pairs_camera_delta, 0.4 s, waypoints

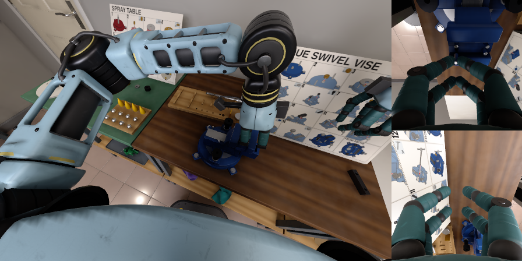R 408 -16 342, 0 56 83, -40 76 -51, 16, tips 19 -16 131, 19 16 131, -19 16 131, -19 -16 131. L 154 23 342, 27 63 73, 40 -76 51, 1, tips 18 7 131, 19 -10 131, -19 -7 130, -19 4 130. Base. Camera 456, 0 -56 -83

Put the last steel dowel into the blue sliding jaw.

R: position x=+0 y=+0 z=+0 grip=-1 thumb thumb_x=+0 thumb_y=+0 thumb_z=+0 index index_x=+0 index_y=+0 index_z=+0 middle middle_x=+0 middle_y=-1 middle_z=+0 ring ring_x=+0 ring_y=+0 ring_z=+0 | L: position x=-1 y=+4 z=+8 rotation rx=-0.9 ry=-0.1 rz=+0.1 grip=-1 thumb thumb_x=+0 thumb_y=-8 thumb_z=-4 index index_x=+0 index_y=+13 index_z=-6 middle middle_x=+0 middle_y=+11 middle_z=-5 ring ring_x=+0 ring_y=-12 ring_z=-6 | base forward=+0 left=+0 turn_left=+0.0
